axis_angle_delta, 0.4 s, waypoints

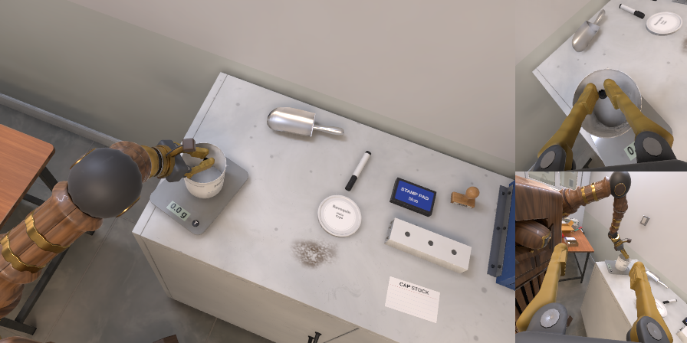R 407 -94 372, -32 95 -7, 95 32 2, 100. L 512 450 139, 79 10 -61, 12 -99 0, 11. Camera 363 -16 1064, 24 38 -89, 91 -40 8

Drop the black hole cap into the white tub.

right position: 0.0 0.0 0.0; rotation: -0.08 -0.92 -0.39 0.1
left position: -0.2 0.1 -0.9; rotation: 0.62 -0.12 0.78 0.1; gripper: 1.0
